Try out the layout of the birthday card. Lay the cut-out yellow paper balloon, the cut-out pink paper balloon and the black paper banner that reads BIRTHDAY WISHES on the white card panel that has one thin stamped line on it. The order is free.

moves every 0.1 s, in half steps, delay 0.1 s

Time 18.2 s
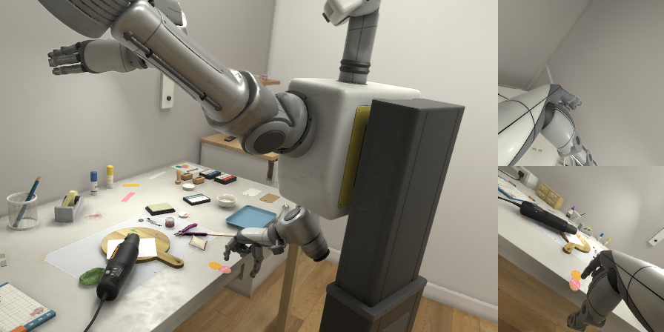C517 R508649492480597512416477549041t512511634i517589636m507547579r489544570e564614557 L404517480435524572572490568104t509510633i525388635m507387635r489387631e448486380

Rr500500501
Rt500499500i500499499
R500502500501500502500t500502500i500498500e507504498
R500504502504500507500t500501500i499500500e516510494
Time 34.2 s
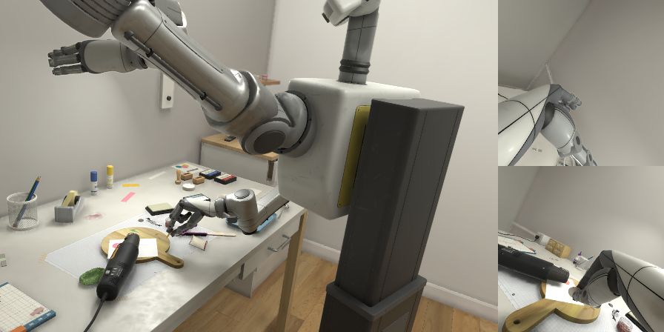C517 R452640517442579483419443511000t517544635i518558636m507548571r489545563e567599580 L404517480435524572572490568104t509510633i525388635m507387635r489387631e448486380

R413522501498496501500t501508497e443508457
R442530477t501508497e457522448
R480534470500500500500t501508497e484528457
R507528479e503526472
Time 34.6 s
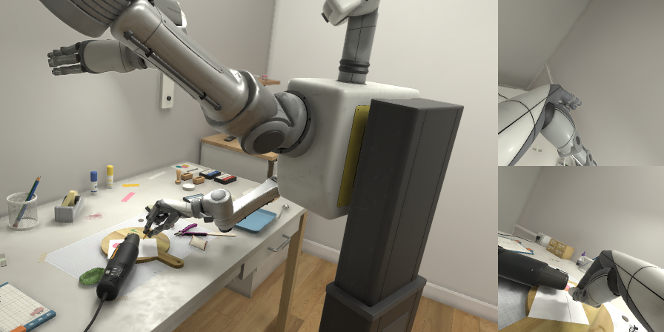C517 R437645516442579480419443509000t517544635i518558636m507548571r489545563e557599574 L404517480435524572572490568104t509510633i525388635m507387635r489387631e448486380

R517520490e510518486
R513510497
hold
hold
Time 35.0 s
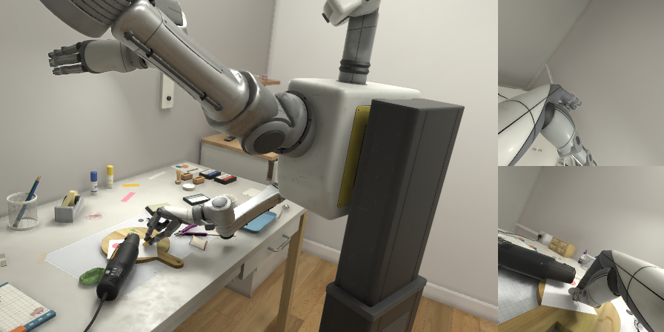C517 R439648514442579480419443509000t517544635i518558636m507548571r489545563e558603570 L404517480435524572572490568104t509510633i525388635m507387635r489387631e448486380

hold
hold
Rt501507498i501492498m500500501r500500501
R502496500t500501499i500498499m500499504r500499503
R504494501t499495499i499505499m500499507r500499506
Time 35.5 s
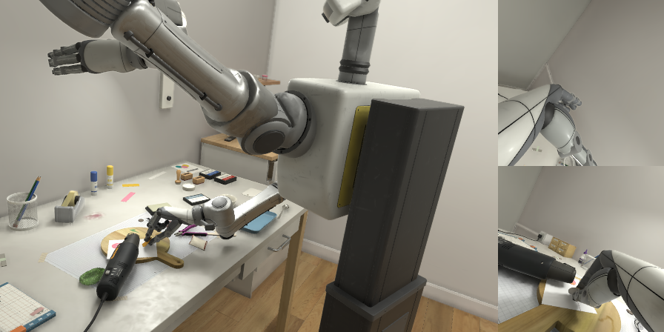C517 R439648514442579480419443509000t517543635i518557636m507548572r489545564e558603570 L404517480435524572572490568104t509510633i525388635m507387635r489387631e448486380

R508492500t499493499i499508499m500499508r500499506
R521494497t499493499i499509499m500500502r500499505
R533492500t500499500i500502500m500500502
R528474513499504498500t500498500i500502500
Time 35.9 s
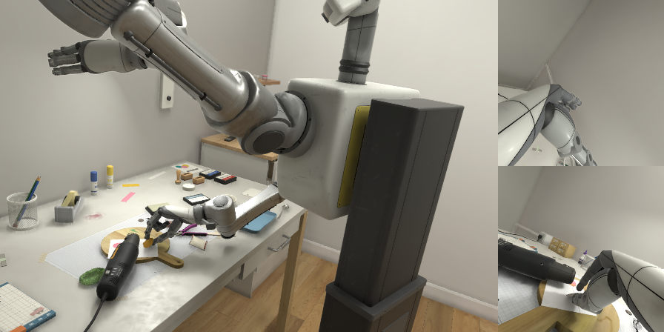C517 R441647514442579480418443509003t516536634i517564635m507547579r489544571e561602572 L404517480435524572572490568104t509510633i525388635m507387635r489387631e448486380

R510452527498506493500t499497501i499503501e490456541
R496450532496514484500t499493500i499508500e465438543
R491460529493522478500t498491500i499510500e453436534
R495472528493526471500t498489499i499511500
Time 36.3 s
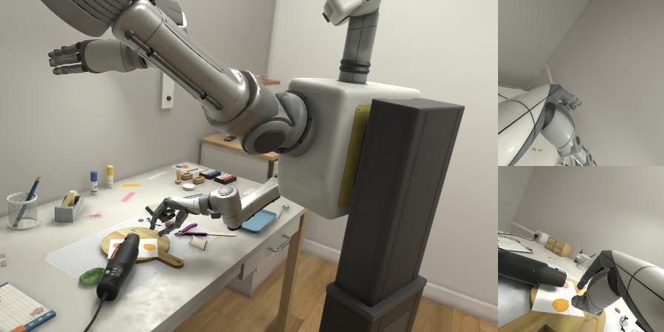C517 R443640519445582481416447514007t516534635i517567635m507547580r489543571e558595579 L404517480435524572572490568104t509510633i525388635m507387635r489387631e448486380

R499474531493526469500t498489500i500511501
R502478533493526469500t498489500i500511500
R504482536493526471500t498489500i500511500
R505486536493526471500t498489500i500512500
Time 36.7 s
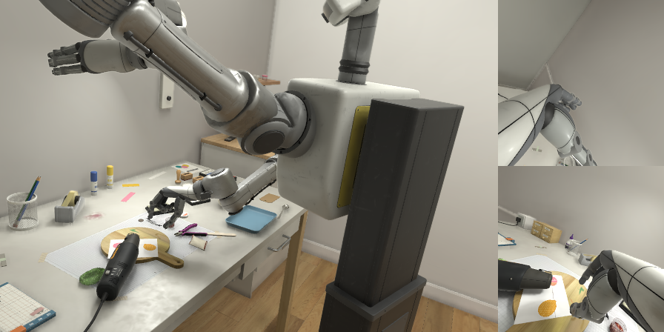C517 R443635526462591485412469535030t513519634i516583636m507547580r489543571e549582584 L404517480435524572572490568104t509510633i525388635m507387635r489387631e448486380

R505490538493526469500t498488500i500512500
R505494538493528469500t498488500i500511500e468458504
R505498538493528471500t498489500i500511500e471462501
R505504536493526471500t498489500i500511500
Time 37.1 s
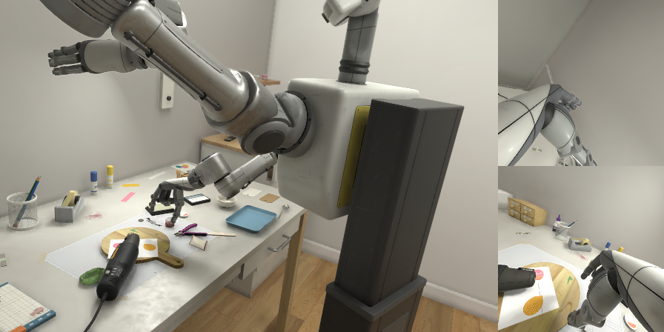C517 R444635533477596485414487550049t511506634i516596636m507547580r489543571e545576585 L404517480435524572572490568104t509510633i525388635m507387635r489387631e448486380

R505508536493526471500t498489499i500511499
R505514536493526471500t498490499i500509499
R505516536493526471500t499494499
R504518534493526469500
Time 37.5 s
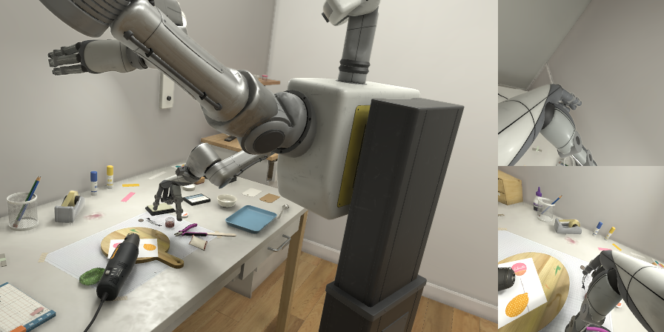C517 R445637541496598481427510567072t509492633i516612634m507547580r489543571e540571583 L404517480435524572572490568104t509510633i525388635m507387635r489387631e448486380

R505518530495524472500
R504512524497518481500
R506508518498508491500
hold
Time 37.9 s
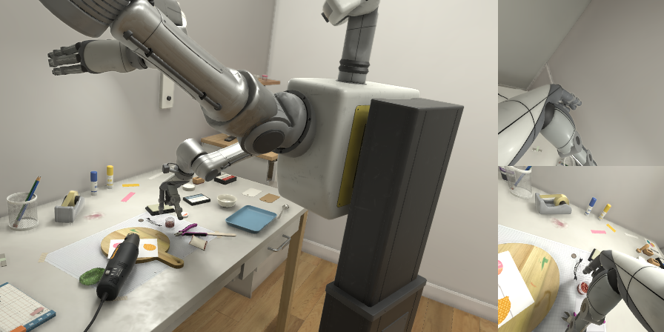C517 R447641547509597477439523576073t509490633i516610635m507547580r489543571e536570581 L404517480435524572572490568104t509510633i525388635m507387635r489387631e448486380

R503500503500500500500
hold
hold
R498512485502510500500
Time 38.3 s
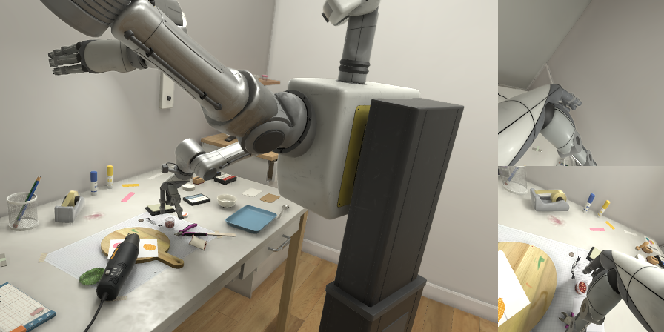C517 R447641548510597477440524577073t509490633i516610635m507547580r489543571e536570581 L404517480435524572572490568104t509510633i525388635m507387635r489387631e448486380

R492526473502520500500
R490536467500520500500e475526459
R492538473500516502500e479526462
R498532485e490520475
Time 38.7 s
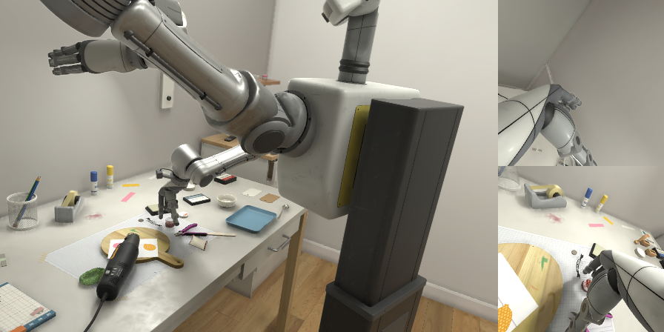C517 R445646544507597476449524582073t509490633i516610635m507547580r489543571e533574576 L404517480435524572572490568104t509510633i525388635m507387635r489387631e448486380

R503522495
R510508492502496500500
R517502481500492500500
R526502469500486500500
